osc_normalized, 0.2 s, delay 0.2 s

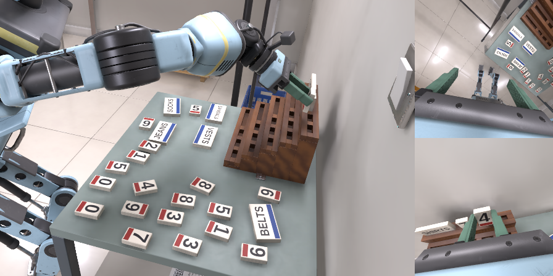R 776 -277 205, 78 -37 -51, -44 -90 -2, 33. L 474 154 384, 0 0 -100, 0 -100 0, 110. Base. Camera 356 -959 594, 22 79 -58, 97 -21 8

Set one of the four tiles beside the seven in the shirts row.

[0.013, 0.001, -0.030, -0.012, -0.026, 0.008, 0.99, 0.000, 0.000, 0.000, 0.000, 0.000, 0.000, -1.00, 0.000, 0.000, 0.000]
